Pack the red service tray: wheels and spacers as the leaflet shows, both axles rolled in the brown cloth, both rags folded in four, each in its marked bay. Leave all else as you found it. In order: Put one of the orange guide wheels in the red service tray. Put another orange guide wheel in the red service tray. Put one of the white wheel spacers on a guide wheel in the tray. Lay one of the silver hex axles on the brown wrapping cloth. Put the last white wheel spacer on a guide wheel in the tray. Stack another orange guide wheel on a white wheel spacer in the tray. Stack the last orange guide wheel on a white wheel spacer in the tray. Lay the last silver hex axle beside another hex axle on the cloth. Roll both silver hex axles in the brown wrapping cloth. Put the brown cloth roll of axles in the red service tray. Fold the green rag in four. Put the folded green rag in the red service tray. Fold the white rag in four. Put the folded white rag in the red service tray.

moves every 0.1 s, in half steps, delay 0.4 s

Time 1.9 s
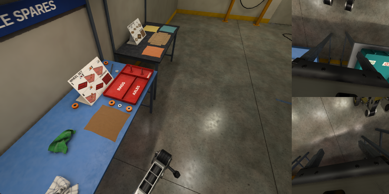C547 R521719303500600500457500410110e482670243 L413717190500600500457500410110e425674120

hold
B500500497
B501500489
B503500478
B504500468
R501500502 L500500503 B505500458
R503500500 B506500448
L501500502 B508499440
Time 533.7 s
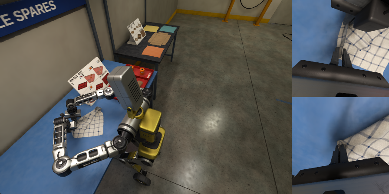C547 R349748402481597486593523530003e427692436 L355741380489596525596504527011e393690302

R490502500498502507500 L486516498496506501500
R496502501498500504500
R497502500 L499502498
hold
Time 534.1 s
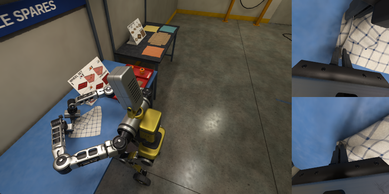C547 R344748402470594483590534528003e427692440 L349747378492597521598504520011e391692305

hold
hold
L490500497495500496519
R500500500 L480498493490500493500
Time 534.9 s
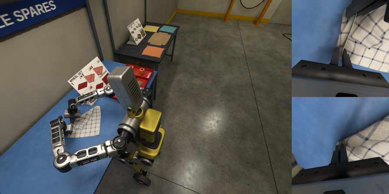C547 R343748402467593482589537527003e427692441 L347749378493598518598504518020e390692308

L493470490
L508464491
L519464495
L524468502
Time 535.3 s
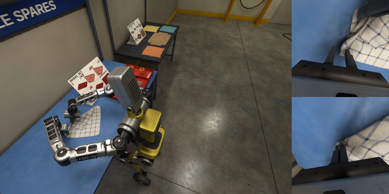C547 R343748402467593482589537527003e427692441 L340747375499599510598500517030e388691315

L530476507
L536480510
L537480512
L534482512
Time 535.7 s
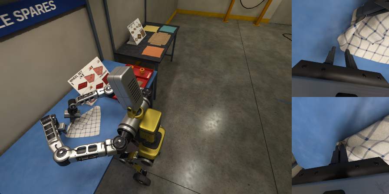C547 R343748402467593482589537527003e427692441 L341740373498600510598500517030e389688313

L527486509e505486494
L520490507
hold
L501498502
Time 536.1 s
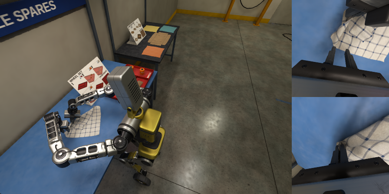C547 R343748402467593482589537527003e427692441 L348735375498600510598500518030e390686311

hold
hold
R498486501500500500537 L512498499502500499500
R498468501 L523498497
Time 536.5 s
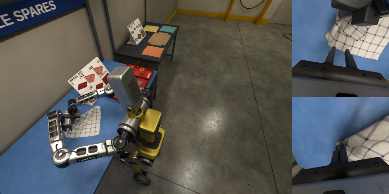C547 R343748402467593482589537527003e427692441 L353733377498600510598500518030e391684310

R502452503 L532496496503500500500
R510446510 L540496492
R523450520 L545496493503500500500
R534458527 L544496494503500500500
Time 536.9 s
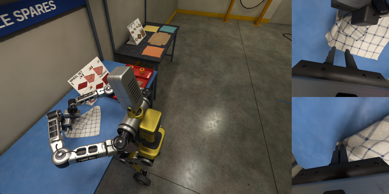C547 R343747403467593482589537527012e427692441 L354733377499599510598499518030e391684309

R541464534 L544494494503500500500
R544468537 L544494494503500500500
R546472540e530460562 L545496496503500500500
R547480542501502494500e530466552 L543498497503500500500
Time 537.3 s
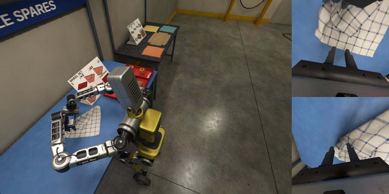C547 R345737405467593482589537527040e428685446 L362732376498599512598500518030e393684304

R549488543500506490500 L544500499
R550498545500508487500 L544502501
R551500547502508486500 L545502506500500497500
R551500547503506488500 L543502507
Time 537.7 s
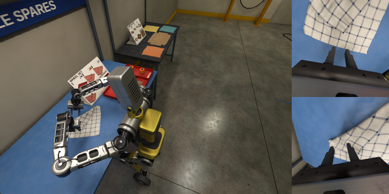C547 R355729413467593482589537527040e434676461 L372731374497599514598500518030e396684298

R551500547501506489500 L543504507
R552502548502508486500 L545504509500500500500e501490502
R552500548502508486500 L545504509
R551500547502508486500 L543504507
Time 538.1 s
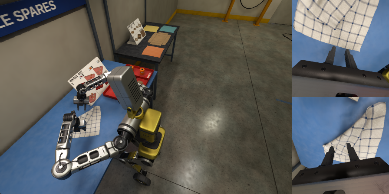C547 R366728423474595484593529523040e440672471 L381731375497599515598500518030e397684296

R551502547502508486500 L543504507
R549500543501508489500 L542504508
R538498536501506492500 L533504507
R527500525501504492500 L524502504
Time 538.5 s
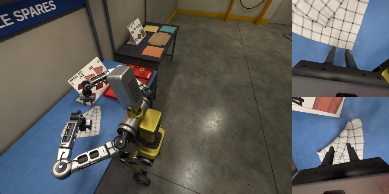C547 R377728433481597487596521518040e447670480 L391731377497599515598500518030e397683296

R514502512
L503500500
hold
hold
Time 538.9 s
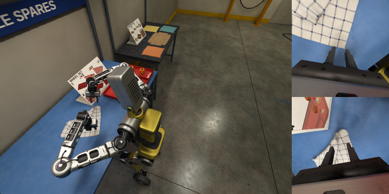C547 R387728442489599489598513512040e454669487 L400732378497599515598500518030e397682298

R498502501500492500500 L494502502500502500512
R498504501501484502500 L488502507498504501500
R498506501503476500500 L482504509497506500500
R500508500503468500500 L477506510497508500500
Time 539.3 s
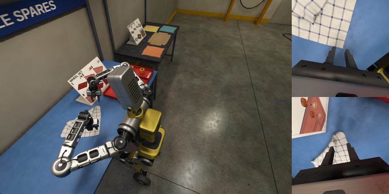C547 R389728444491599489599510512040e455669488 L401732378498599515598500518030e396682298

R498508501503466500500 L475506510497508500500
R498508501503466500500 L476506511496508501500
R500510500503466500500 L476506511496508501500
R500510500503466500500 L476506511497508500500
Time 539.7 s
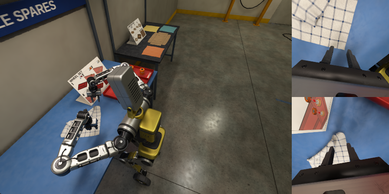C547 R389729444492599489596510526040e455670488 L398733380498599514599500514042e396682300

R498508501504466502500 L476506511497510500500
R498508501504468502500 L476504511498510501500
R500508503504468499500 L476504511498508501500
R500508503504466499500 L474506512496508501500
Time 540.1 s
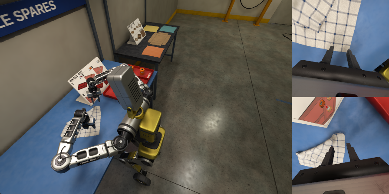C547 R389731444495599489586510550040e453673488 L393734382499599511600500508042e394683303

R498508501503466500500 L474506512496508501500e493496520
R498510501503466500500 L476506511498508501500e497492515
R500510500503466500500 L475504510498508501500e495500516
R498508501503468500500 L476504511497508500500e493504518
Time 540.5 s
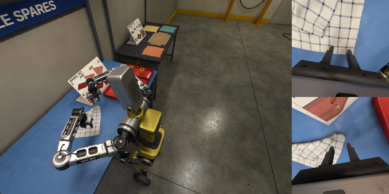C547 R388733445497600491571508570040e452675488 L387735385500600510600500501042e392684307

R498508504504468502500 L476504511497508500500
R500508503504466502500 L476506511496508501500
R500508500503466500500 L476506511497508502500
R498508501503468500500 L476506511498508501500
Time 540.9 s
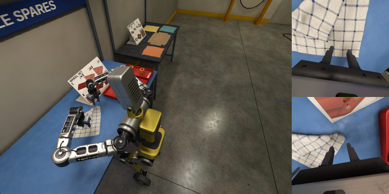C547 R388735445499600493550507586040e450676487 L382737387500600507600501495042e391683311

R498508501503468500500 L475506510497508500500
R498508501503466500500 L476504511497510500500
R500510503503466500500 L474504512497510500500
R500510503503466500500e496498495 L474506512496508501500
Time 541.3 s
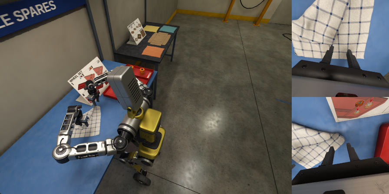C547 R388737445500600495526505596040e449678487 L376738390500600505599501489042e389684315

R498508501503466500500e496498495 L476506511497508502500
R498506501504468502500 L477504510498508501500
R498506501503476500500 L480504507498506501500
R498506501503484500500 L486504505498504501500
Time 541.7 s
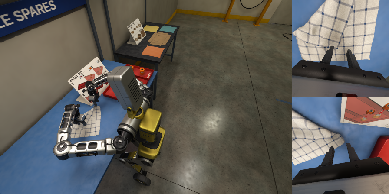C547 R388738446500600497501503600040e449679486 L371739392501600502598500482042e388685320

L492502503
R500500500500498500500
hold
hold
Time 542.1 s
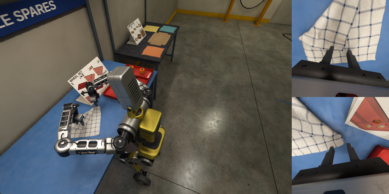C547 R387740446500600499480501598040e448679486 L366740394500600500597500477042e387685324

R500506500500498500500 L502504499
R501512502500496500500 L503510498500498500500
R501520502500494500500 L505518496499494498500
R501522502500494500500 L506522495499494498500
R502524499500494500500 L505524496500494500500
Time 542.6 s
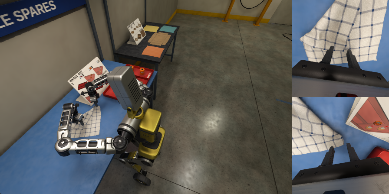C547 R387740446500600500477500597040e448680485 L366740394500600500597500476042e387685325

R500526500 L503522498
R500526500 L502524499
R500524500 L500524500
R500520500 L500518500
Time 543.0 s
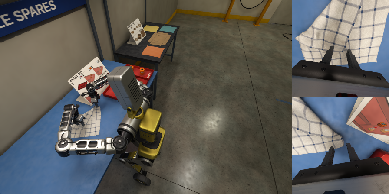C547 R388744447500600500473500596040e448681486 L367744394500600500598500479042e387687325

R500512500 L500512500
R500506500
hold
hold
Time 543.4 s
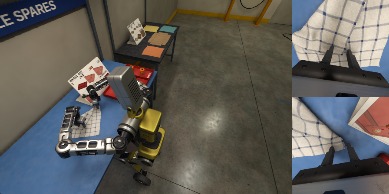C547 R388749446500600500472500596040e447684486 L367749393500600500598500481042e387689324

R503500490500500500481 L488500501500498500490
R505500484 L480502503500498500490
R503500488 L487502503500500500490
R501500494 L496500501
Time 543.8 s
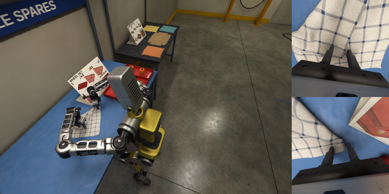C547 R388751446500600500472500596040e447685486 L367750393500600500598500481042e387690324

L500498500500500500497
hold
hold
hold
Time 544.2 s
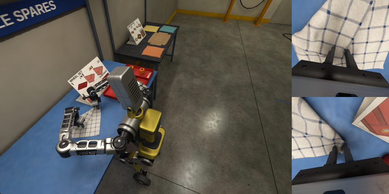C547 R388751444500600500472500596021e446685486 L364751394500600500598500482023e387690325

R501502494500500500490 L491500502501500502490
R503502488500502500490 L487500503501500502490
R503502490500500500494 L491502502500500500495
R500502497500500500495 L496502501500500500495
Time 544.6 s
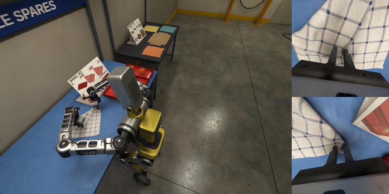C547 R388751444500600500472500596021e446685485 L364751394500600500598500482020e387690325

hold
L500500500
hold
hold
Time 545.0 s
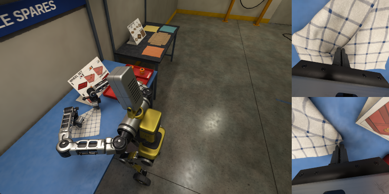C547 R389751442500600500472500596003e446685485 L363751394500600500598500482002e386690326

R501494494 L499498498500504500500
R501484489 L499494498500508500500
R504476482 L498486497500512500500
R504470479 L496482495500514500500
R504468476500502500500 L496482495500514500500
R506468475 L496482495499514498500
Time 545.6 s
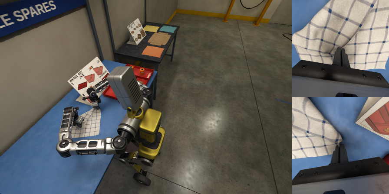C547 R389751442500600500473500596003e446684485 L362750394500600500598500480002e386690326

R506470475502502499500 L494480492500516500500
R506474472 L493478490500516500500
R504474469500502500500 L490478487500518500500
R507476470500504500500 L489482489500520500500
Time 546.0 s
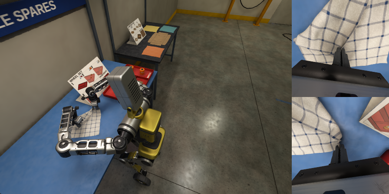C547 R390745437500600500473500596003e445681483 L362747393500600500596500471002e387689325

R507476470 L489488489500520500500
R506478468500502500500 L489494489500518500500
R506480468 L487498487498520501500
R506484465500504500500 L485498484498522501500e502492493
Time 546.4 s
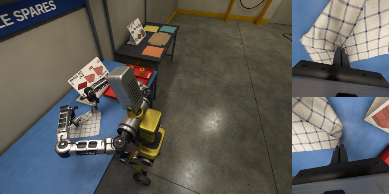C547 R391738431500600501474499597003e444678480 L360742391500600500591500459002e387687324

R508486464 L485498484500524500500
R508486464500504500500 L485498484500524500500
R508486464 L483498485500524500500
R508488464498502501500 L479498486500526500500
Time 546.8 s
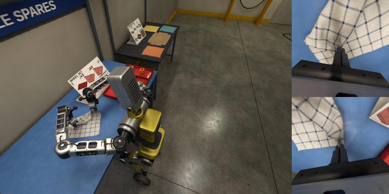C547 R392734424500600501477499597003e442675476 L358741388500600500584500446002e387687322

R509496463497504500500 L479498486500526500500
R508504461 L479498486500524500500
R506508462500504500500e489492473 L479496486500524500500
R506510462 L479496486500524500500
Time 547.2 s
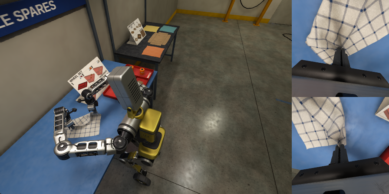C547 R394731416500600501479499598003e440673471 L354740385500600500573500431002e388687321

R508510464500502500500 L479498486500524500500
R508510464500504500500 L479500486498522501500
R508512464 L479506489498522501500
R508514464500502500500 L480512490500522500500
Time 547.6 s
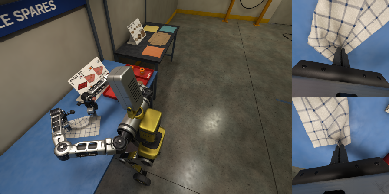C547 R396731408500600500482500598003e438672466 L349740382500600500558500418002e388687320

R507520467500502500500 L481514492500520500500
R506524468500502500500 L482512493500518500500
R507524470500502500500 L482512493500518500500
R507524470500504500500 L482512493500518500500
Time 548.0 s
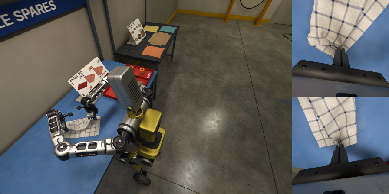C547 R397733400500600501484500599003e436672461 L345740379500600500543500410002e387688321

R505526471 L484512495500518500500
R505528474 L482514493501518502500
R506528475498502501500 L482514493501518502500
R506528475 L481512492498518501500
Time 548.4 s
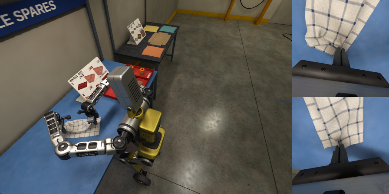C547 R399738393500600501486499599003e433673455 L341743377500600500529500404002e387689322

R505522481500502500500 L486510495498514501500
R502516486 L492508496500510500500
L496504498
hold
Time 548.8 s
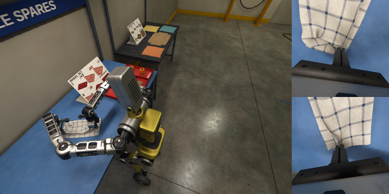C547 R400744387500600500487500599003e431676451 L337746376500600501515501401002e387691323

hold
hold
R500504497 L500504493
R501510494500502500500 L500508487
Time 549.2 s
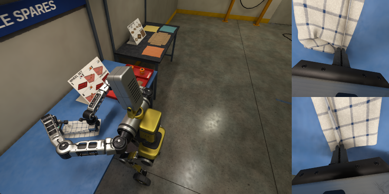C547 R401747384500600500488500599003e430678448 L335747375500600500507500400002e387692324

R502512493 L499512486
R501510494 L500510487499500498500
R500506497 L501508492
hold
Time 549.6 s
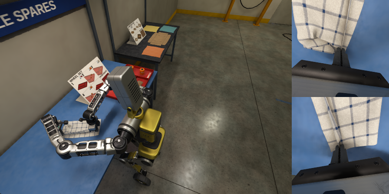C547 R401748383500600500489500599003e430678448 L335748374500600500507500400002e387692324

hold
R500500500
R500500497499500498519 L500498500500500500520
R501500492 L499498496
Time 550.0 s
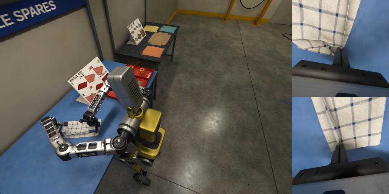C547 R401750382500600500489500599003e430679447 L335750372500600500507500400002e387693322

R502500486 L499498488
R503498480 L499498483501500502500
R503498475 L501498479
R504498472 L502498476
R502498473 L500498477
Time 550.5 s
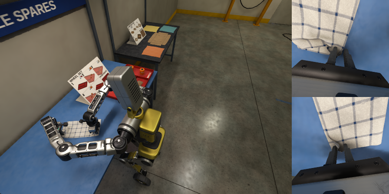C547 R401750381501600500489500599022e430679446 L335749371500600500507500400022e387693321

R502498473 L501496479
R503498475 L501494479
R504492479 L501488484
R502482486 L501482492
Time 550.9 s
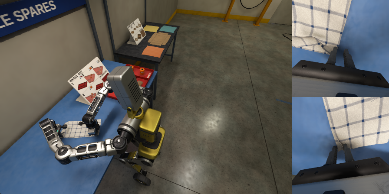C547 R402749376501600500489500599022e429680442 L335749366500600500507500400022e388693317

R500476493 L501480494
R501476494 L500480493
R500480497 L499482496
R500486500 L500488497
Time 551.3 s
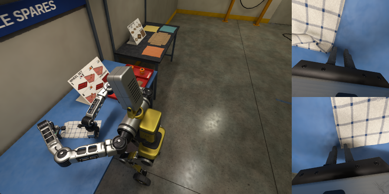C547 R403749371501600500489500599022e429680437 L335748363500600500507500400022e389692314

R500492500
L500498500
hold
L500500500
